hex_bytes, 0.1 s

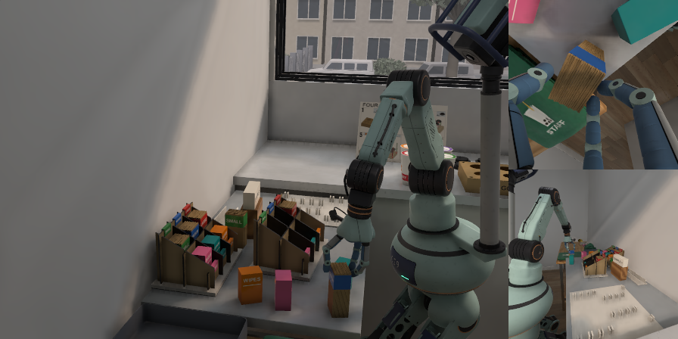R 252 627 1204, -9 100 0, 100 9 4, 42, tips 0 -59 146, 12 7 146, -12 7 147. Base. Camera 750, 0 29 96, 100 -1 0

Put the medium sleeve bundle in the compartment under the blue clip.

800800800800800800BD3800898801800800800800800800800800800
